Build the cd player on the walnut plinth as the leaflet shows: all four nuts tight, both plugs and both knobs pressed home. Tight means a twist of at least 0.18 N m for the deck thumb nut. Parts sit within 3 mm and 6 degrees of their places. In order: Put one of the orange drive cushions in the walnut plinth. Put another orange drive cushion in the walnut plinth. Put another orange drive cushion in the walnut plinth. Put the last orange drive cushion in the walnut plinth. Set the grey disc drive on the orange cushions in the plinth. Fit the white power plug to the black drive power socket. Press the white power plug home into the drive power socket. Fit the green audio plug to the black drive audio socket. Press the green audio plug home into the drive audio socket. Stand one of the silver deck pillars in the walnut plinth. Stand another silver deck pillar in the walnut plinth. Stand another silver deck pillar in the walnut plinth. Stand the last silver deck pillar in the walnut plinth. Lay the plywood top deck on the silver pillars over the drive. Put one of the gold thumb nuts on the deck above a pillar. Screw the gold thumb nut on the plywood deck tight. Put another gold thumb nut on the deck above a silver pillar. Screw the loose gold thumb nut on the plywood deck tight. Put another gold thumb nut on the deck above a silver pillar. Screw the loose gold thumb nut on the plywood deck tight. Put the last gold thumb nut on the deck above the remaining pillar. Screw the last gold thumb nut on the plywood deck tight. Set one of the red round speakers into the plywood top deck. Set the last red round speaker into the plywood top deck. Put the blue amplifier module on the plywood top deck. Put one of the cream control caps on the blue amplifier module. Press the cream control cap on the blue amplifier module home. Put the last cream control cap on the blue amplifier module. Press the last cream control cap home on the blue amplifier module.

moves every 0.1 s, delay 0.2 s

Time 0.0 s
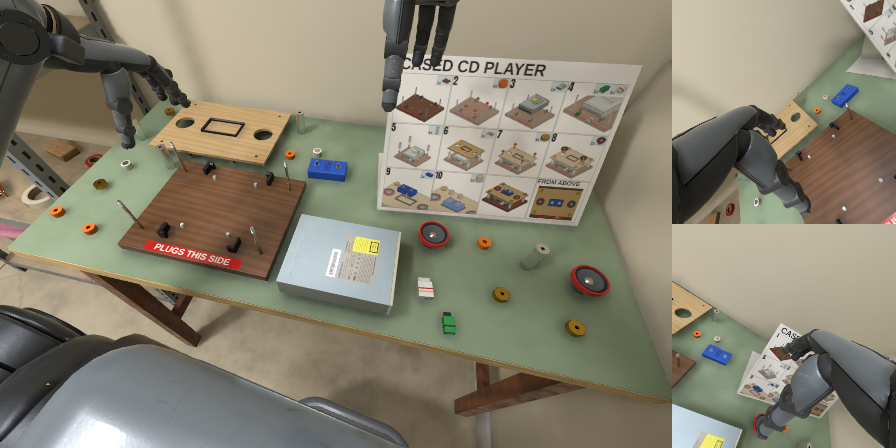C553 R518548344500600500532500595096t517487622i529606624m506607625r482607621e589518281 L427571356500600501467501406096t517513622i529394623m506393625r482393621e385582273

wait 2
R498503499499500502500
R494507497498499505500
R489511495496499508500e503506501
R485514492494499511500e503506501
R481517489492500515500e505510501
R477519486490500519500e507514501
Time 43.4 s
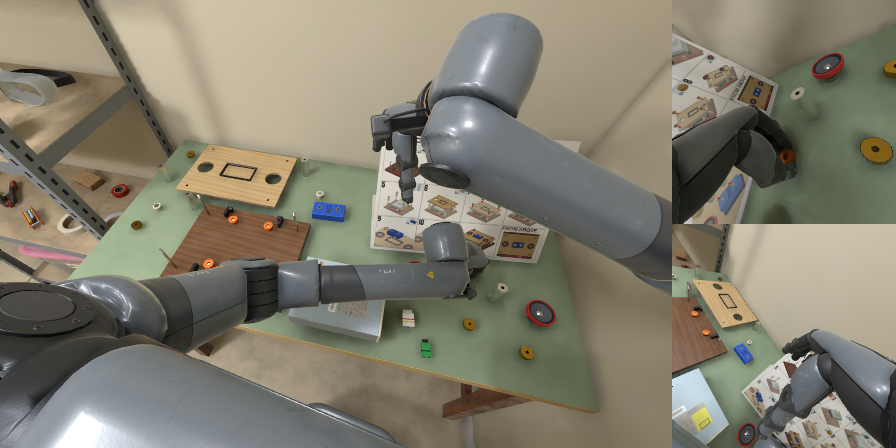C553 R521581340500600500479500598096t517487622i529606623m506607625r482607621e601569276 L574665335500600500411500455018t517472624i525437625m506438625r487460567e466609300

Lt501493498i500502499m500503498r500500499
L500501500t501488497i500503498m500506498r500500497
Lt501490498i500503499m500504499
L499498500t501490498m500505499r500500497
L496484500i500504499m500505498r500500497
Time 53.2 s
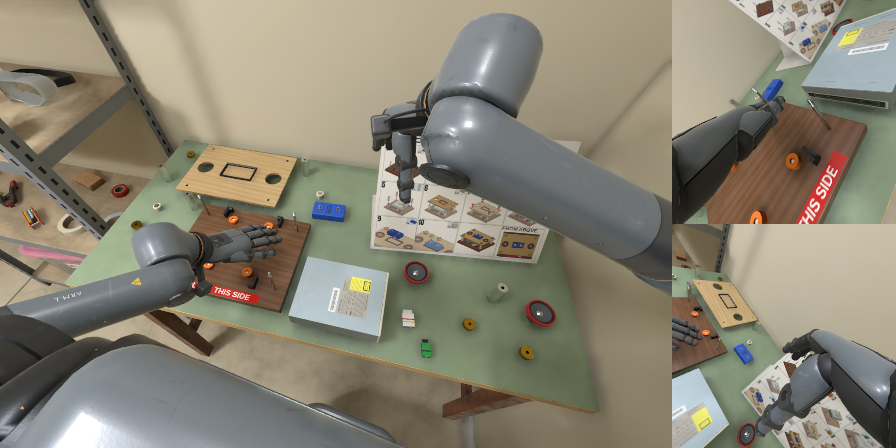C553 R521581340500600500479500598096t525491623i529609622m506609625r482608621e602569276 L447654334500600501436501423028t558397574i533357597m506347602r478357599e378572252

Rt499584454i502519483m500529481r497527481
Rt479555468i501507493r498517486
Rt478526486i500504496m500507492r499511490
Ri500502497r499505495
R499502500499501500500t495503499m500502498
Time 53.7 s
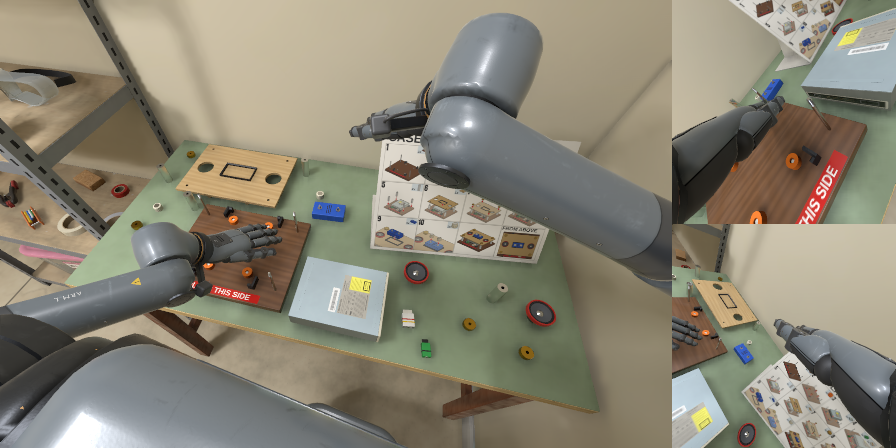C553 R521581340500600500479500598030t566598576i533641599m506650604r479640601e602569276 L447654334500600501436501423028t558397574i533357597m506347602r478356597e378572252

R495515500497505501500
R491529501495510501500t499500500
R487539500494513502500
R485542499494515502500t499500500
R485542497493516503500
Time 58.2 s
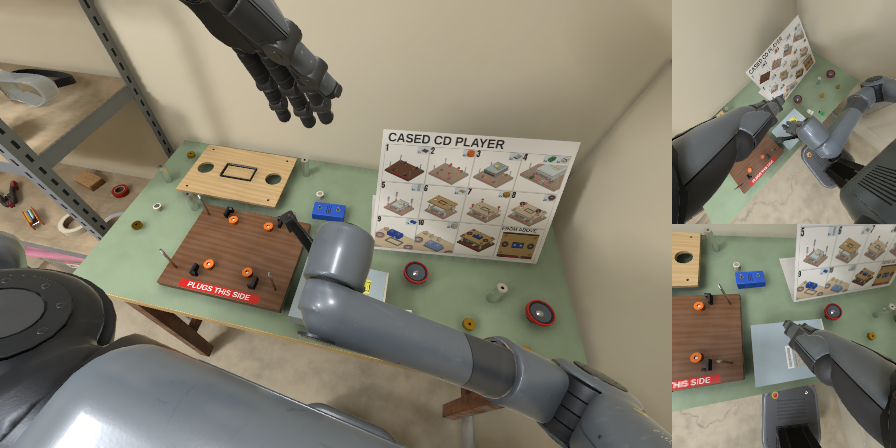C553 R487630308444582484561553559028t558603574i533643596m506653601r478644597e575609262 L482540302495582443455447428028t558397574i533357597m506347602r478356597e395534303

hold
B500500499
B500500495
B500500488
B500500480
B500500474
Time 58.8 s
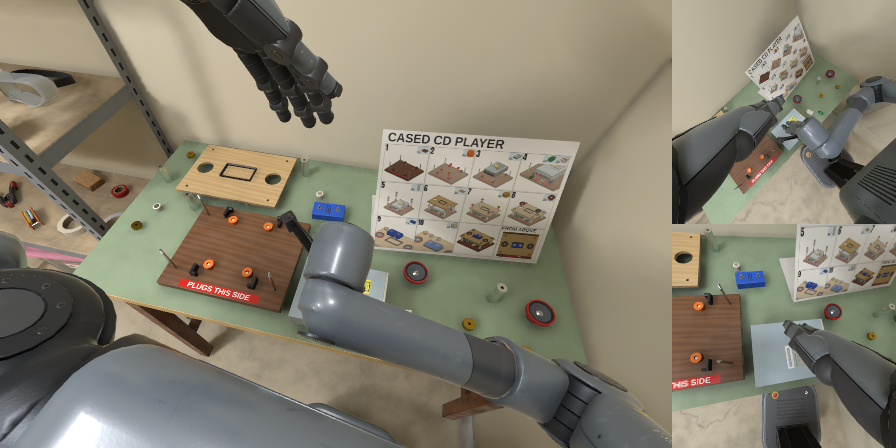C553 R487630308444582484561553559028t558603574i533643596m506653601r478644597e575609262 L482540302496582443455447428028t558397574i533357597m506347602r478356597e395534303

L502500500 B500500469
R501500500 B500500464
B500500459
B500500453
B500500448
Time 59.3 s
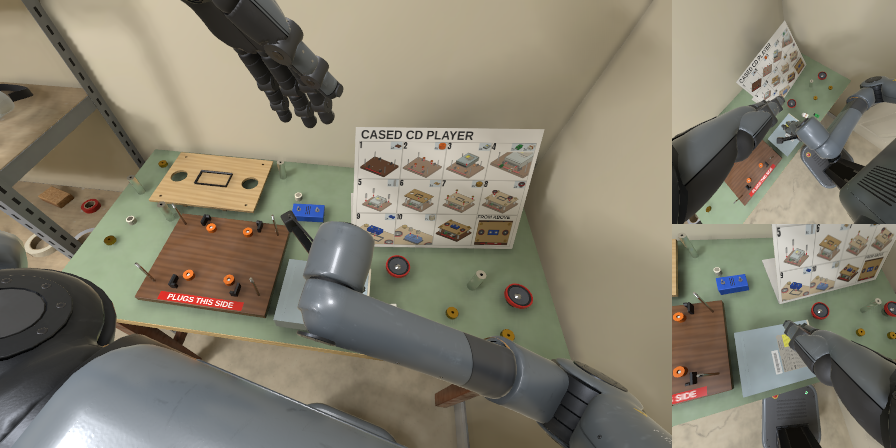C553 R487630308444582484561553559028t558603574i533643596m506653601r478644597e575609262 L482540302496582443455447428028t558397574i533357597m506347602r478356597e395534303

B500500443
B500500439
R501500500 B500500435
R501500499500501500500 L501500499 B500500431
B500500427
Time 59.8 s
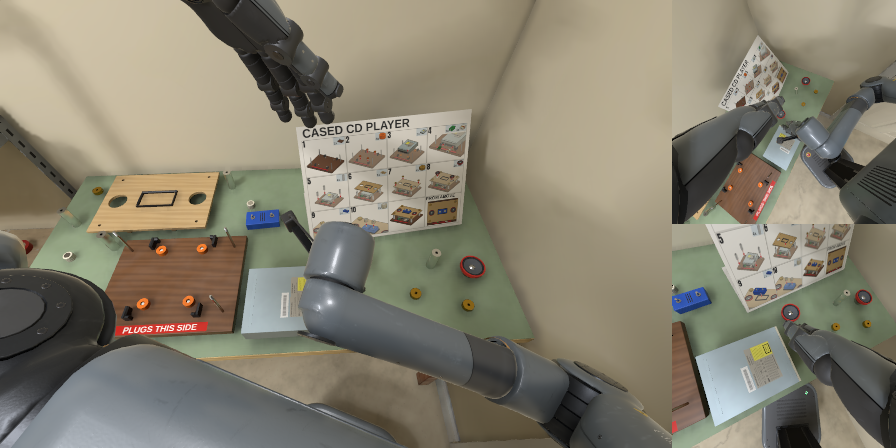C553 R487630308444582484561553559028t558603574i533643596m506653601r478644597e575609262 L482540302496582443455447428028t558397574i533357597m506347602r478356597e395534303

B500500424
B500500421
B500500419
B500500416
B500500415
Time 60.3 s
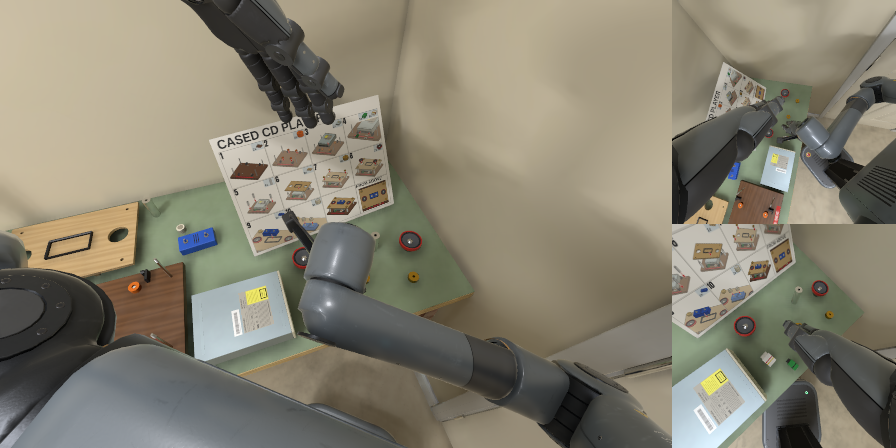C553 R488630308444582484562553558028t558603574i533643596m506653601r478644597e575609261 L482540302496582443455447428028t558397574i533357597m506347602r478356597e395534303

B500500414
B500500414
B500500413
B500500413
B500500414
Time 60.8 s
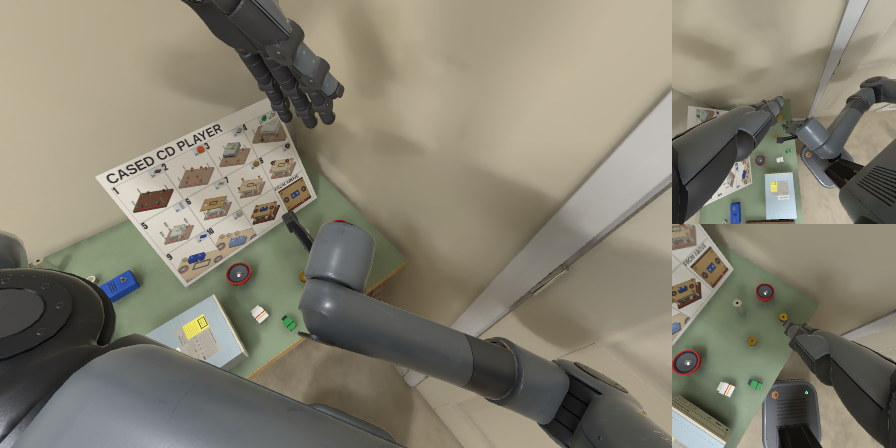C553 R488630308444582484562553558028t558603574i533643596m506653601r478644597e575609261 L482540302496582443455447428028t558397574i533357597m506347602r478356597e395534303

B500500416
B500500418
B500500420
B500500422
B500500425
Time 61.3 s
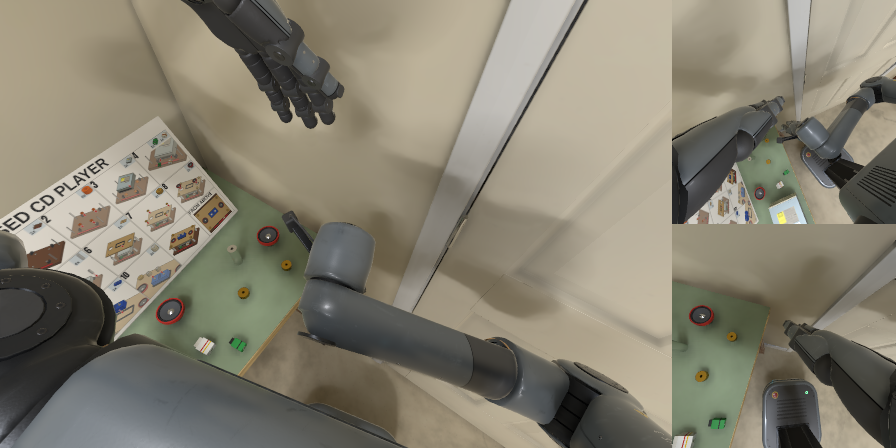C553 R488630308444582484562553558028t558603574i533643596m506653601r478644597e575609261 L482540302496582443455447428028t558397574i533357597m506347602r478356597e395534303

B500500429
B500500433
B500500436
B500500441
B500500446
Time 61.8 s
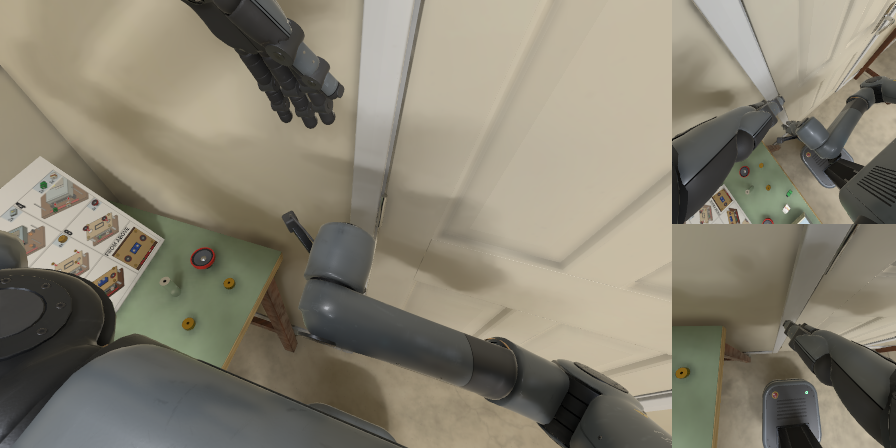C553 R488630308444581484562553558028t558603574i533643596m506653601r478644597e575609261 L482540302496582443455447428028t558397574i533357597m506347602r478356597e395534303

B500500451
B500500457
B500500462
L499500500 B500500468
R499500500 B500500473
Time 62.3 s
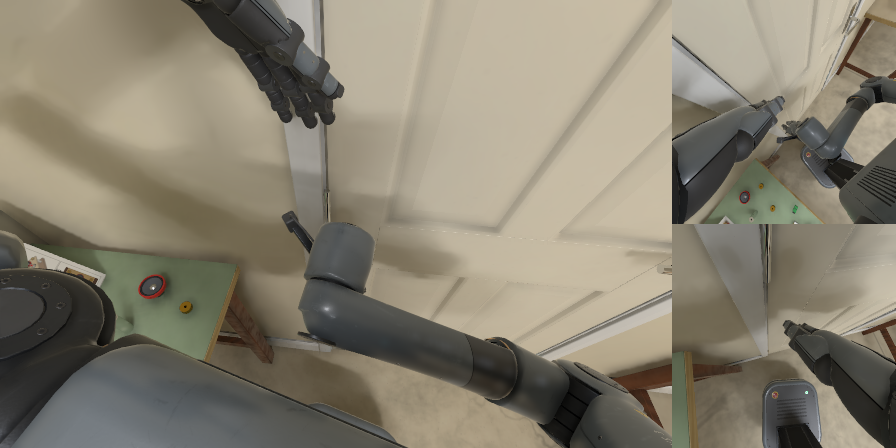C553 R488630308444581484562553558028t558603574i533643596m506653601r478644597e575609261 L482540302496582443455447428028t558397574i533357597m506347602r478356597e395534303

B500500479
B500500485
R499499500500499500500 L499499500 B500500492
hold
B495500504
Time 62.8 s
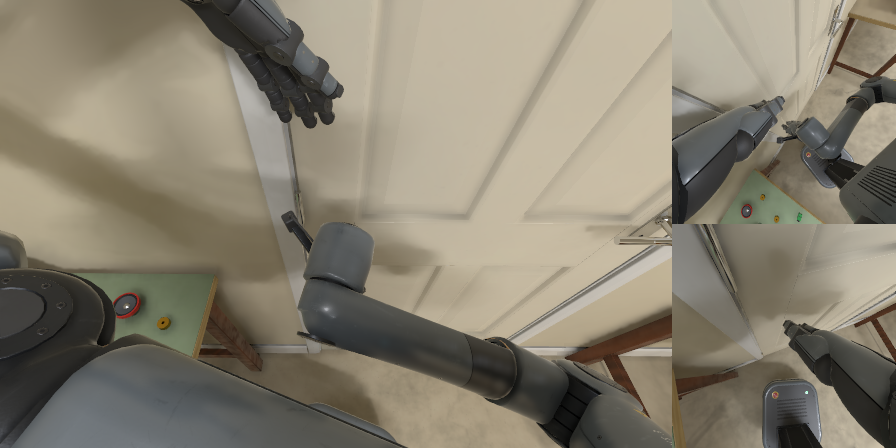C553 R487630308444581484562553558028t558603574i533643596m506653601r478644597e575609261 L482540302496582443455447428028t558397574i533357597m506347602r478356597e395534303

B488500509
B481500516
B474499522
B466499527
L498500497 B460499531
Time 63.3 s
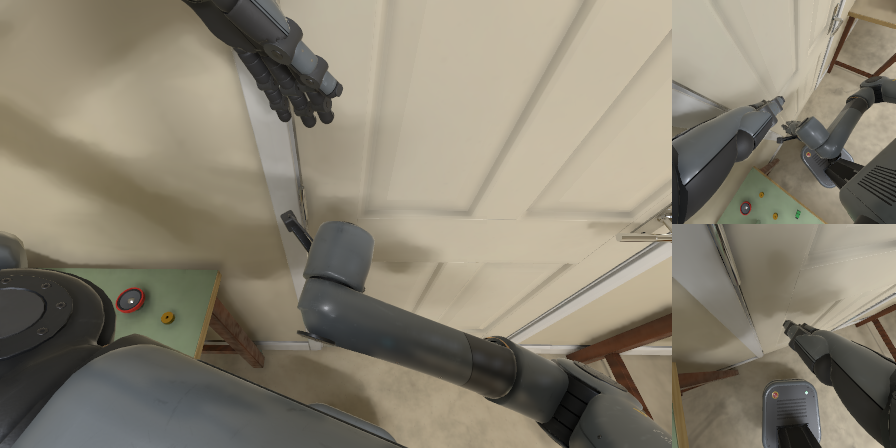C553 R487630307444581484561554558028t558603574i533643596m506653601r478644597e575609261 L482540302496582443455447428028t558397574i533357597m506347602r478356597e395534302

B454499534
B449498539
B444498543
R499500498 L499499497 B440497546
B436497548
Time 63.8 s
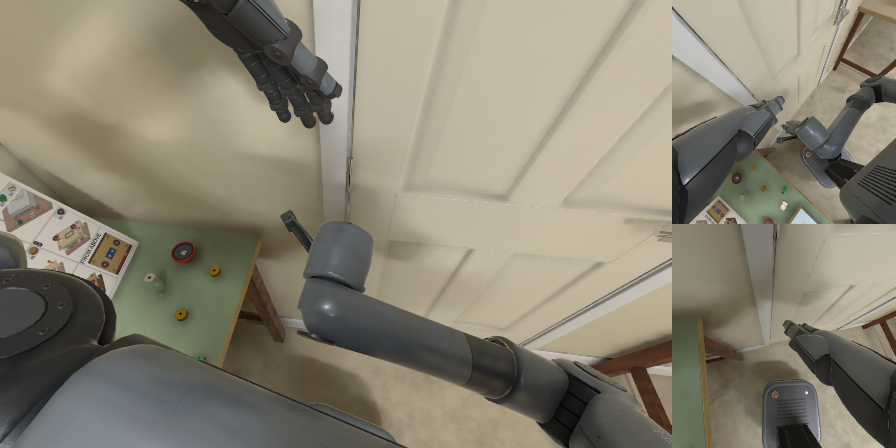C553 R487630308444581484561553558028t558603574i533643596m506653601r478644597e575609261 L482540302496582443455447428028t558397574i533357597m506347602r478356597e395534302

B432497550
B430497551
B429496554
B428496555
B428496553
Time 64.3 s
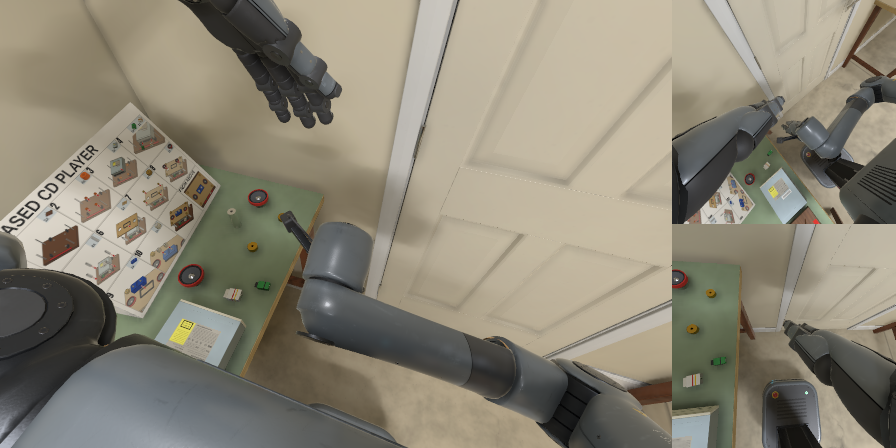C553 R487631308444582484561553559028t558603574i533643596m506653601r478644597e575609261 L482540302496582443455447428028t558397574i533357597m506347602r478356597e395534302

B429496552
B431496552
B433497549
B436497546
B439497545
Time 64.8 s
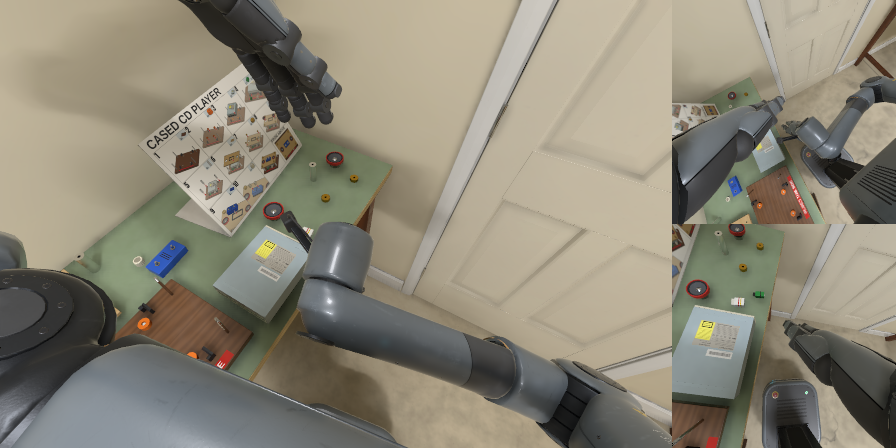C553 R487630308444582484561553559028t558603574i533643596m506653601r478644597e575609262 L482540302496582443455447428028t558397574i533357597m506347602r478356597e395534302

B444497543
B449498537
B454498533
B460498529
R502500501 B467499525
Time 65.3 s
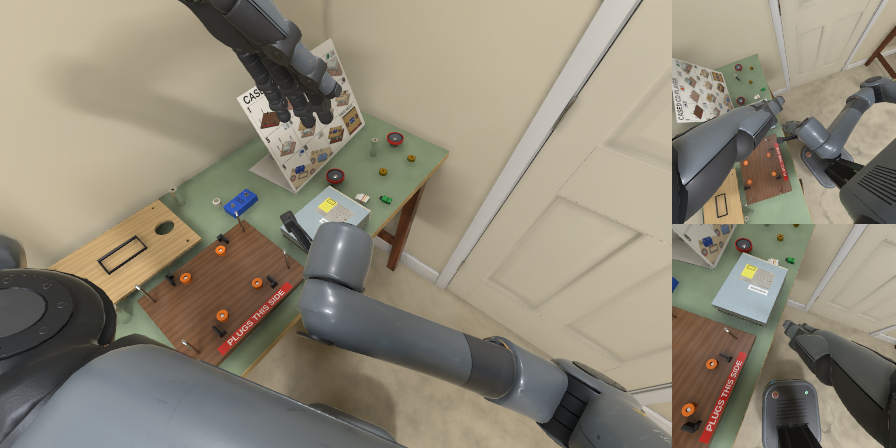C553 R487630308444582484561553559028t558603574i533643596m506653601r478644597e576609262 L482540302496582443455448428028t558397574i533357597m506347602r478356597e395534303

B474499518
L503500503 B481499513
B489499509
B496499503
L501501503
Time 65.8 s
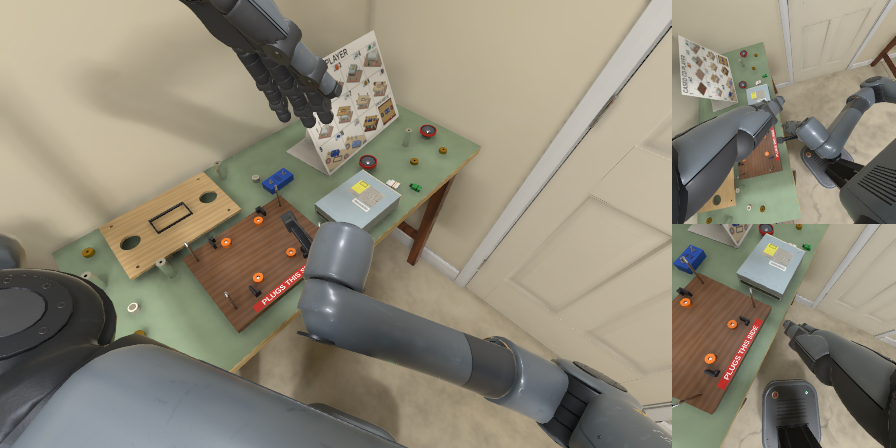C553 R487630308444582484561553559028t558603574i533643596m506653601r478644597e576609262 L482540302496582443455448428028t558397574i533357597m506347602r478356597e395534303

hold
hold
hold
hold
L500500499
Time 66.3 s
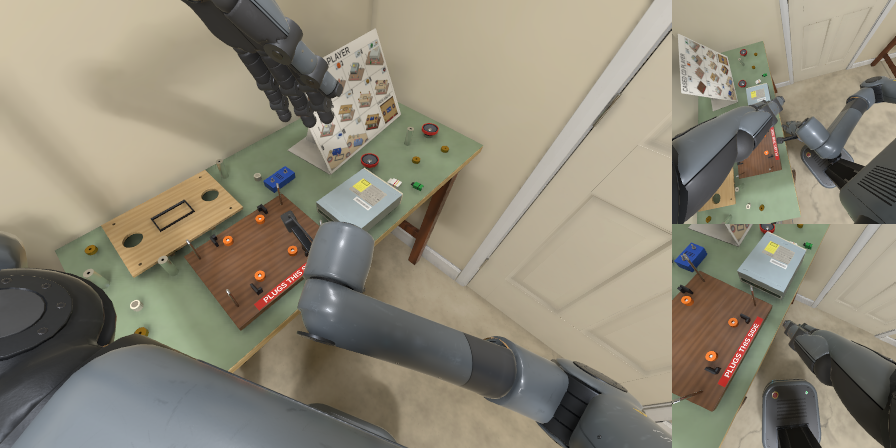C553 R487630308444581484561553559028t558603574i533643596m506653601r478644597e575609261 L482540302496582443455447428028t558397574i533357597m506347602r478356597e395534302

hold
hold
hold
L501511512498500500500 B500500500
L503522526496500500500
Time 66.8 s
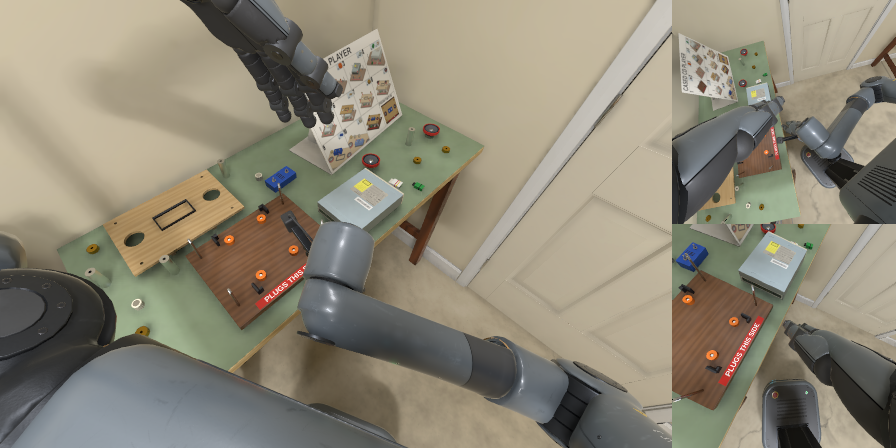C553 R487630308444581484561553559028t558603574i533643596m506653601r478644597e575609262 L482540302496582443455447428028t558397574i533357597m506347602r478356597e395534302

L505530535495499500500
L506534538494498500500
L506537539494496501500
R501498501500501500500 L506536538495495501500
R505488511499506503500 L507536537495494500500
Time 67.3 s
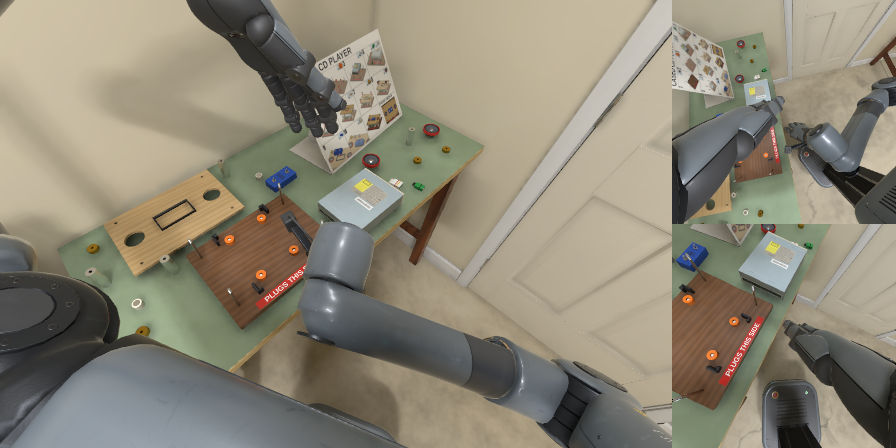C553 R487630308444582484561553559028t558603574i533643596m506653601r478644597e575609262 L484552315496577436456442432028t558397574i533357597m506347602r478356597e396541306

R509478522499511506500e498497505 L507536537494492500500
R513476529499514508500e507490510 L508537538494490500500
R516477532499515509500e509491508 L509536539494488499500
R521481531500515511500e508498498 L509536538494487499500
R523487527500514513500e508504489 L509536537494486499500
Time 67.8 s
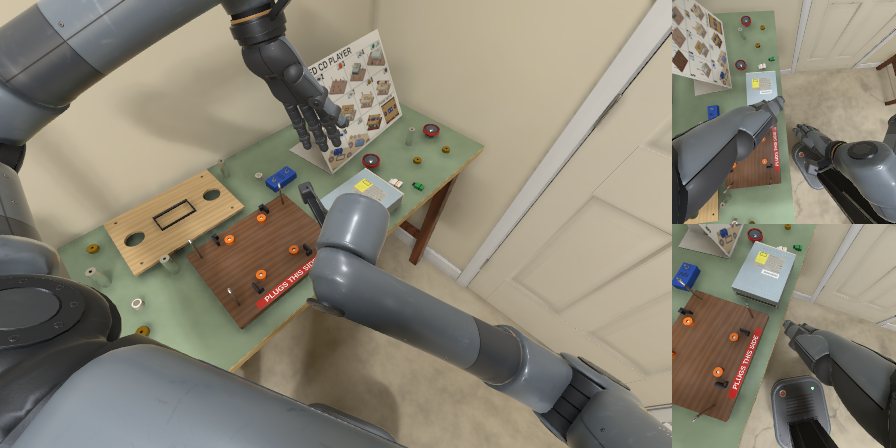C553 R490623316437577491564559549028t558603574i533643596m506653601r478644597e576607264 L487571336505569428465433434028t558397574i533357597m506347602r478356597e401552312

R525495524501514514500 L510535536494485498500
R526501523502514513500 L510535536494484498500
R525505525502514512500 L510536536494484498500
R522507527503515511500e498512482 L510535536494483497500
R519509529503516510500e492511486 L510534535494483497500
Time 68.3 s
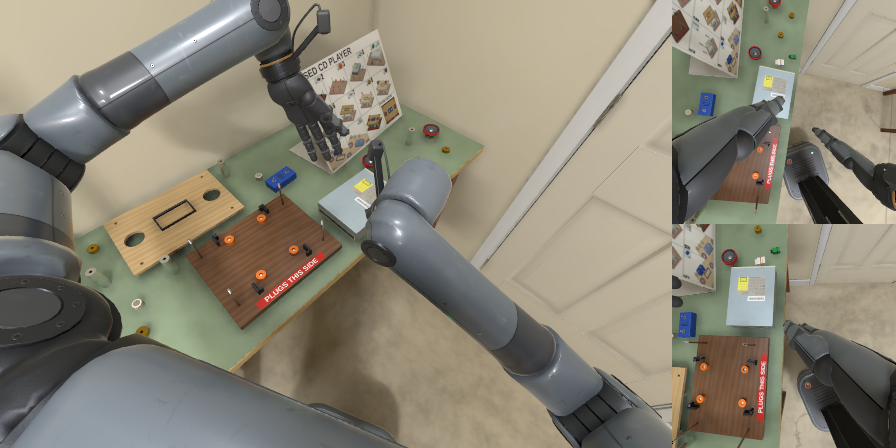C553 R502617332420560510560574532028t558603574i533643596m506653601r478644597e580609258 L493590356526559423480426436028t558397574i533357597m506347602r478356597e408562317

R515509530503517508500e491508492 L510533534494483497500
R513508531503518506500e491504498 L510533534495483496500
R512508531503518505500e489503502 L511533534495483495500
R511507533503519504500e488502505 L511533534494483495500
R509507533503519504500 L511532533494483494500
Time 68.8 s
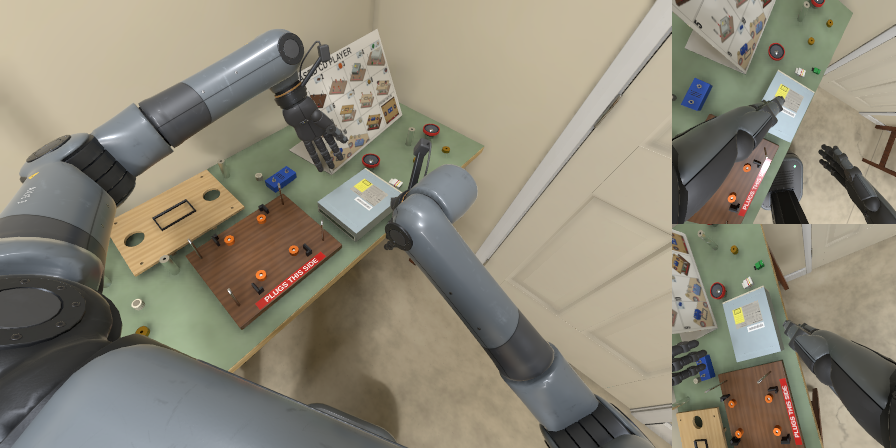C553 R512620349419544537553582519028t558603574i533643596m506653601r478644597e577613253 L499608375552547429494419442028t558397574i533357597m506347602r478356597e418571321

R508507533504519503500 L509528530496485494500
R507507533504519502500 L508523524497488495500
R506506531503518502500 L505512514498493498500
R505504528502516502500 L502504505
R503502517502510501500e492496509 L500500501501499500500
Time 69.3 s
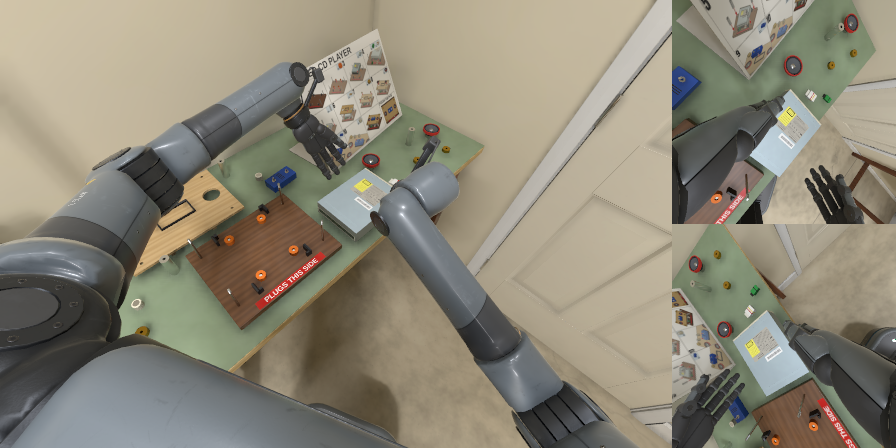C553 R517624368434536566552586505028t558603574i533643596m506653601r478644597e569614257 L504624392573534441499414449028t558397574i533357597m506347602r478356597e431577323

R500500506501504500500e499498504 L500499500
hold
hold
hold
hold
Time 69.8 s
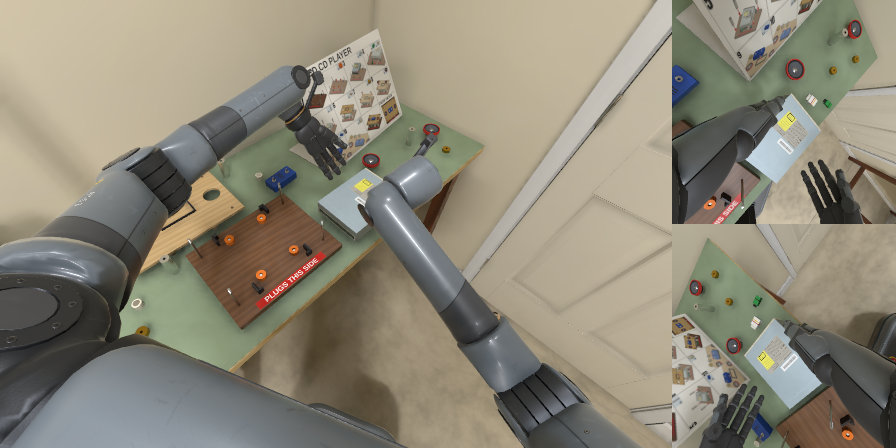C553 R519625377444533576550587499028t558603574i533643596m506653601r478644597e565612261 L505625393575534443500414450028t558397574i533357597m506347602r478356597e433578324

R499510503 L501511500
R498520506 L501522500
R498525505 L502527499
R498525502 L502526498
R496518503 L504520495
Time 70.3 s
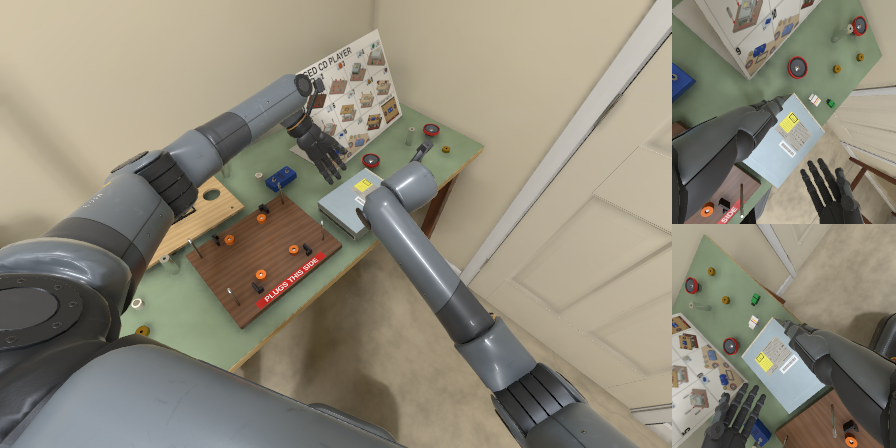C553 R518631379444533576550586499028t558603574i533643596m506653601r478644597e564612261 L505631394575534443500414449028t558397574i533357597m506347602r478356597e435579324

R495509505 L506511493500499500500
R496503504 L505504495
L502501498500500500500
hold
R500500500
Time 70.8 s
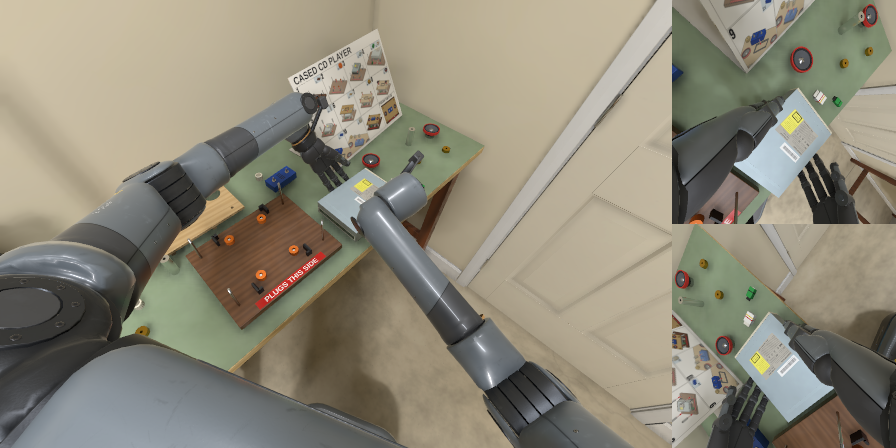C553 R517638381444533576550587499028t558603574i533643596m506653601r478644597e562612261 L507638392575533443500414450028t558397574i533357597m506347602r478356597e437583323

hold
R498500502 L502499498
R496500504 L504499495
R494500506e499495507 L505500494m500500499
R494499506i500499501 L506500493
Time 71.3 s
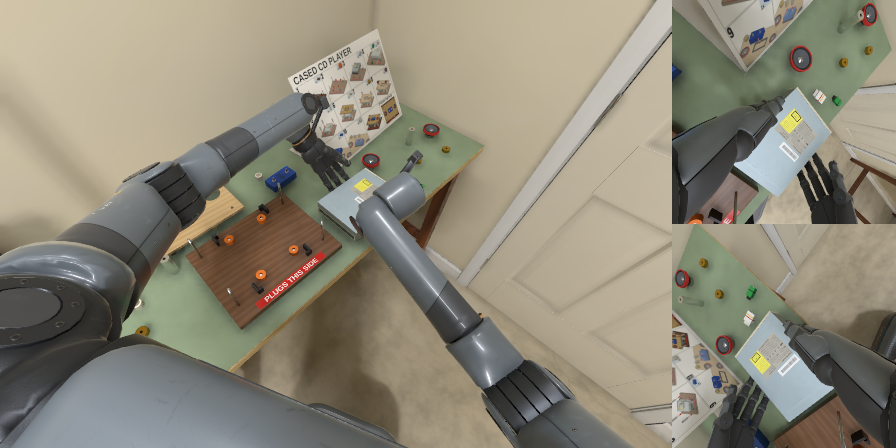C553 R516638381444533576550587499028t558603574i533643596m506653601r478644597e561612262 L508638391575533443500414450028t558397574i533357597m506347601r478356597e437583322

R493499507i500499502 L508500492m500501502
R492499508i500499502m500497503 L509500492m500502502
R491499508m500496505 L510501491m500503504r500503504
R491499508r500496505 L510501490
Rm500496506 Li499505506m500504505r501505506
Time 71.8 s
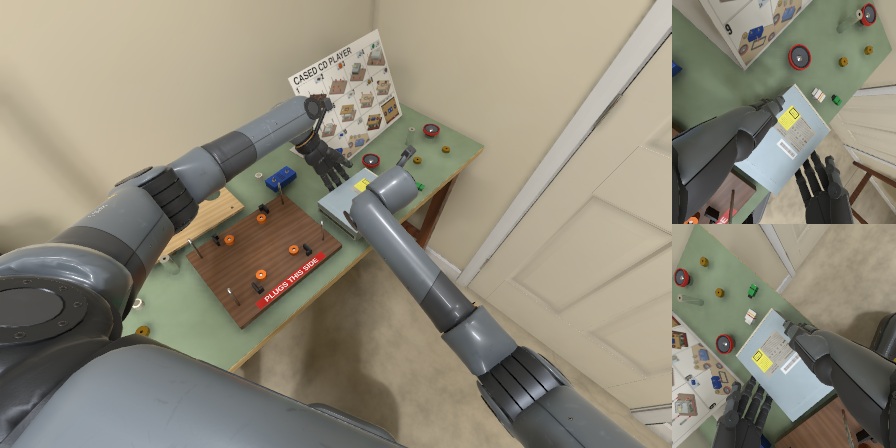C553 R514638384446537576552585496032t558603574i534646592m506657597r478647593e560610266 L509638389575536445503415448032t558397574i534354592m506343596r478353593e434584321

Ri499495506m500494507 Lm500505506r501506507
R493499505i499494508m500492510 Li499506507m500505506r501507507
Rm500491511r501494508 Li499506508m500506506r501506507
Ri499493509r501493508 L510500491i499507508m500506507r501507507
R491498506i499492510m500489512r501492509 L511500490i499507508m500507507r501506507
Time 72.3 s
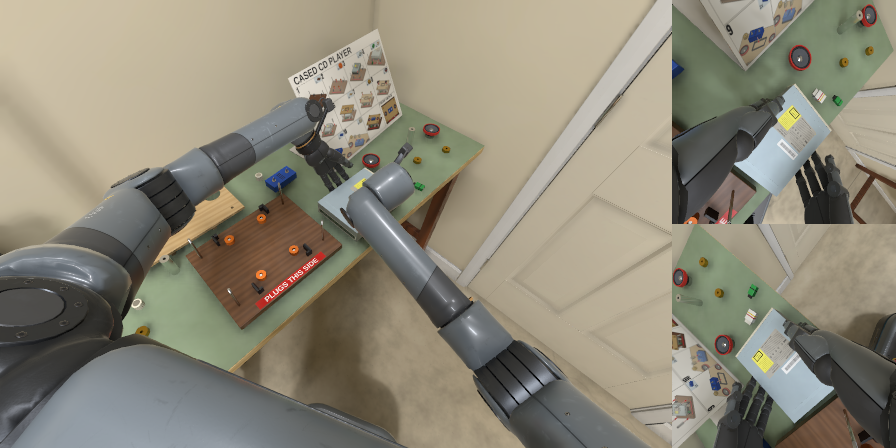C553 R514639384447539575553584494033t558603574i534647591m506657596r478649591e559608267 L509638389575538446504416447031t558397574i534354592m506344597r478353594e433584321

R490497508m500489512r501492510 L512499489i499509510m500507507
R490494508i499491510m500489512 L512498488m500508507
R490492507m500489512r501491510 L512496489
R489489506i499490510m500488513r501489512 L512494490i499509510m500506505r501507508
R489486506i499489511m500488513r501488512 L512491489i499510511m500508508
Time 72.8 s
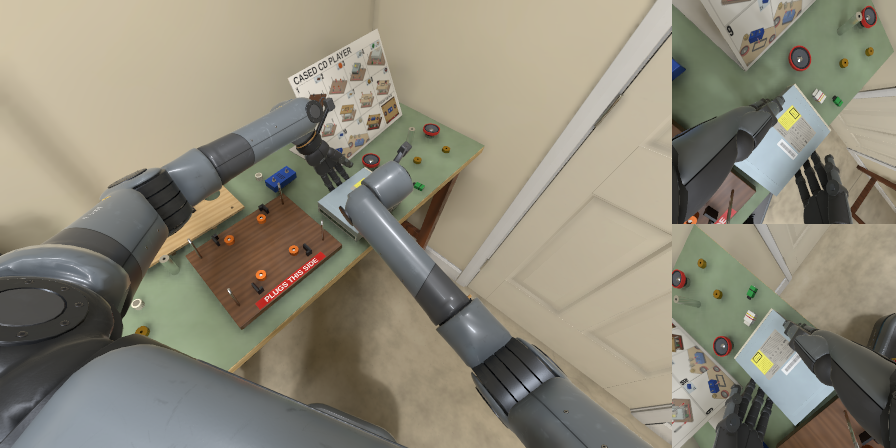C553 R514639384448540575554584493032t558603574i534646592m506656597r478648593e558608268 L510638389575539447505416446031t558397574i534354592m506343597r478353593e432584320

R489483505i499488512m500487513r501489512 L511489488m500509509e503497502
R488483505i499490511m500487513r501488512 L511489488i499511512m500509510r501508510
R488486506i499489511m500487513 L512492488m500510511
Rm500487513r501489512 Li498512513r501509511
Ri499489511r501489512 L513498489m500510512r501511513
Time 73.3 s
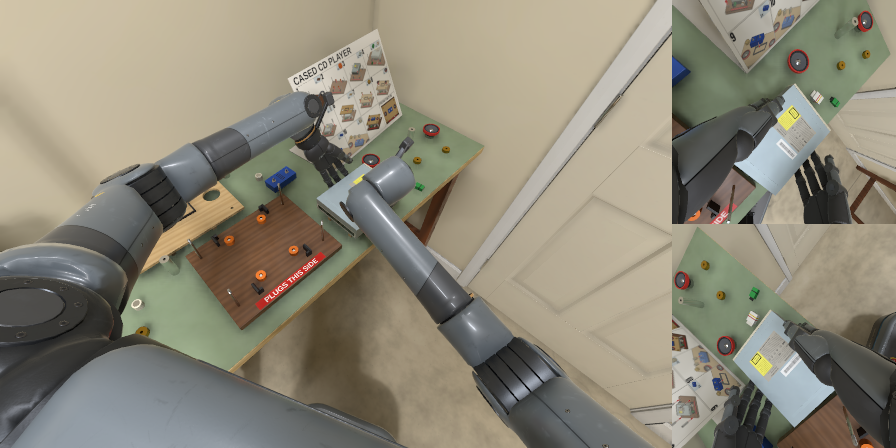C553 R514636384447540575554584493029t558603574i533644595m506654600r478645595e558608268 L509634389575539447506416446031t558397574i534354592m506344596r478352593e430582321

R488491506m500487513 Li498513514m500511513r501512513
Rr501489511
Rr501490510 Li498513514m500511513r501513513
Li498514514m500511512
Ri499489511m500487513r501489511 Li498515515m500510511
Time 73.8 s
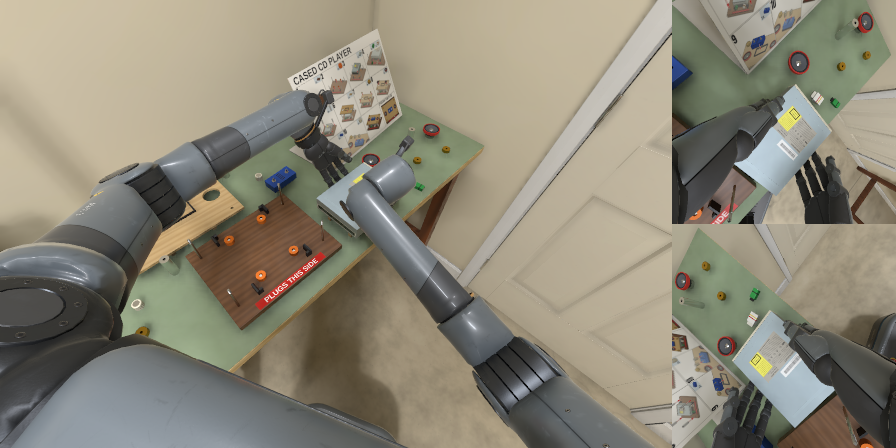C553 R514636384448540575554584493029t558603574i533643595m506653601r478645596e558608268 L509634389575540447507416446030t558397574i534355594m506345598r478354595e430582321

Ri498488512r501488511 Lm500511512
R488489506m500486513 L515497486i498515514m500511512
R492481502507495505500i498488513r501488511 L519489482494502494500i498515514m500512512
R498472498507492505500 L524480477494499494500
R503470493507490506500r501488512e519504492 L529477471494497493500r501511510
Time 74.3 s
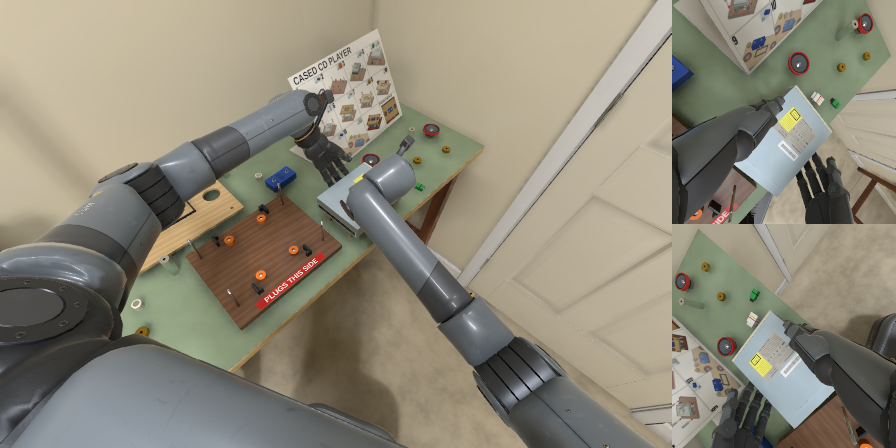C553 R515635383448541575554584492028t558603574i533643596m506653601r478644597e558608267 L509633389575540448507416446029t558397574i533357596m506346600r478355597e430582320

R505472488506488506500i499490510 L532478467494496493500i498515514
R505474485505487506500i499489511 L533479465494495493500m500512512
R503473485506487507500 L531478464494494492500r501511510
R499472484506487507500i499490510 L527477464494495492500r501511511
R496470484505487506500 L525475465494495492500r501510510
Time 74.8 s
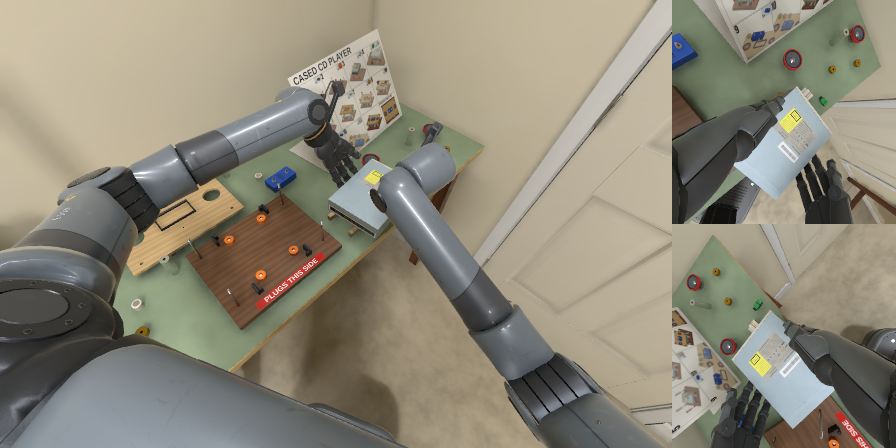C553 R523624375438542567555583499028t558603574i533643597m506652602r478644597e568609263 L517623380582540459515416447028t558397574i533358597m506347601r478356597e421581318

R493471485505488506500 L523475467495496491500i498514513
R491473487505489507500r501489511e510501494 L520477469495497491500
R487481493505491507500m500487513 L517484477r501511511e497501498
R485489500 L516492484i498513512
Ri499489510m500487513
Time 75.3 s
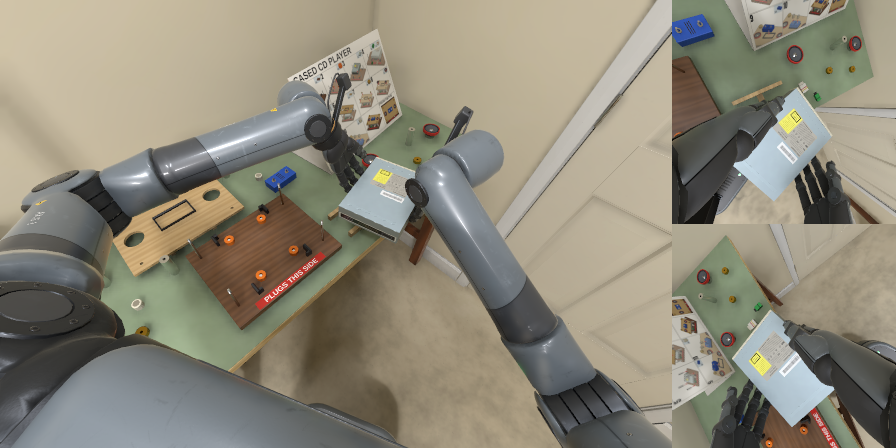C553 R529612365430543557555583506029t558603574i533643596m506653601r478644597e577610259 L522612369587539471521415451027t558397574i533358597m506347601r478356597e414579314

Rr501489511
Lr501510510
Ri498487512
hold
Rm500486514r501489510 B500500499
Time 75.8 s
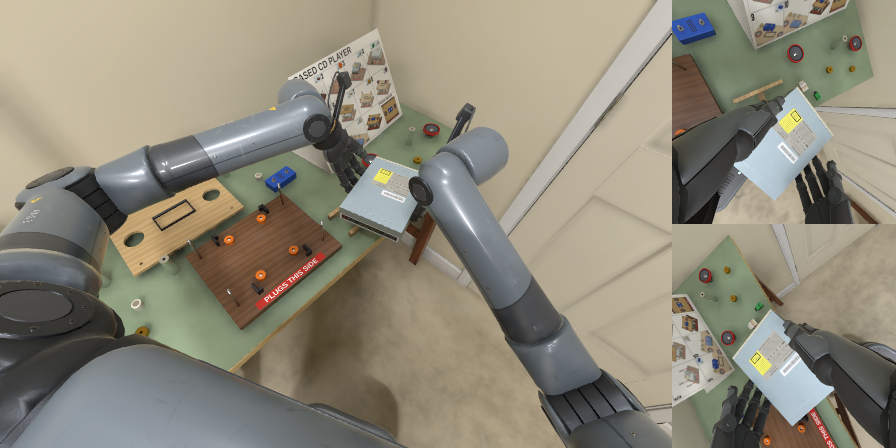C553 R529612365429543556556583506029t558603574i533643595m506654601r478645597e578609259 L522612369587539471521415451028t558397574i533358597m506347601r478356597e413578314

Ri498487512 Li498513512 B500500497
Ri498486513r501488510 B500500494
Rm500487513 B500500491
Ri498487512m500487512r501488511 Li498513512 B500500489
Rm500488512r501487511 B500500488
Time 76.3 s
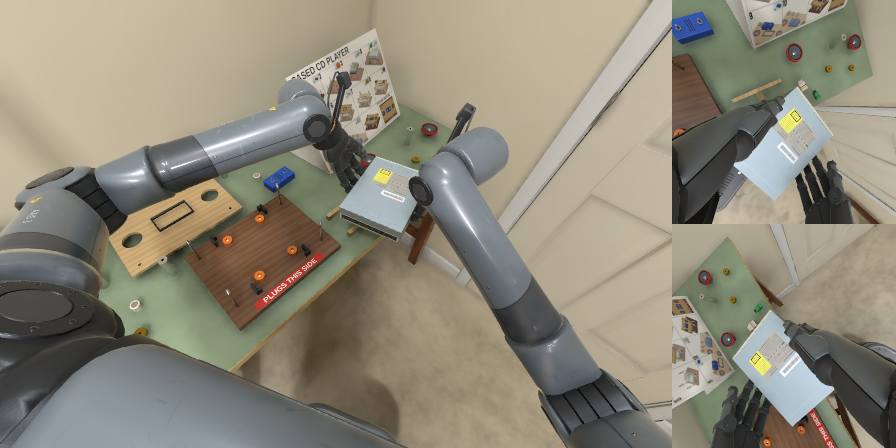C553 R529612365429543556556583506028t558603574i533643596m506653601r478644597e578609260 L522612369587539471521415452028t558397574i533357597m506347601r478356597e413578314

Ri498487513 B500500487
Rm500487512 B500500485
Ri498486513r501489511 B500500484
Ri498487513m500488511 Li498513512 B500500484
Rm500487512 B500500484
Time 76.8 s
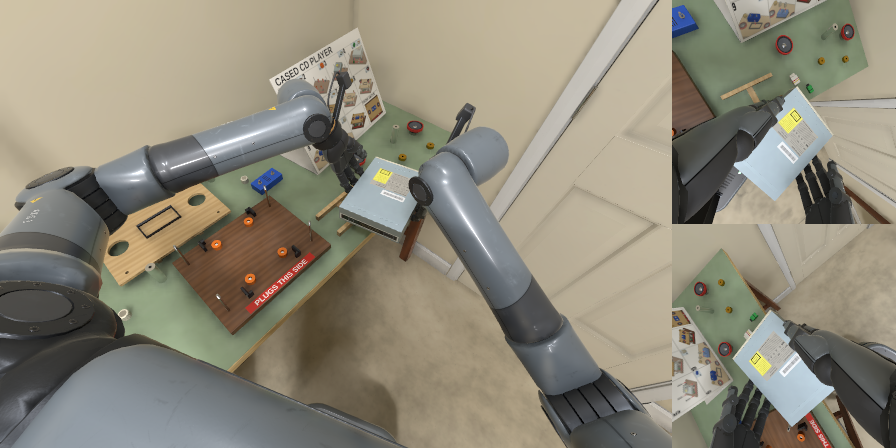C553 R529612365429543556556583506028t558603574i533642597m506653602r478643597e578609260 L522612369587539471521415452028t558397574i533357596m506347601r478356597e412578313

Ri498487512r501488512 Lm500512512 B500500483
Ri498487512m500487512r501489512 B500500482
Ri498488511r501489511 B500500483
Ri498487512r501490510 Li498513513 B500500484
Lm500512513r501511511 B500500485
